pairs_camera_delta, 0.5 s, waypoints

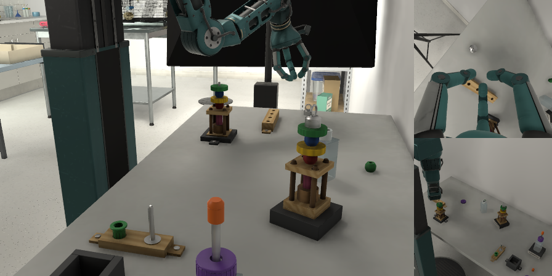R 269 -190 1270, 31 93 17, -7 20 -98, 23, tips 0 -24 150, 15 9 148, -16 9 148. Base. Camera 372, -1 -94 -33

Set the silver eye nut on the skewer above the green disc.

position x=+56 y=+50 z=+43 rotation rx=+10.4 ry=+9.3 rz=+20.3 grip=+19 thumb thumb_x=+0 thumb_y=-6 thumb_z=+3 index index_x=+11 index_y=+6 index_z=+4 middle middle_x=-10 middle_y=+6 middle_z=+4
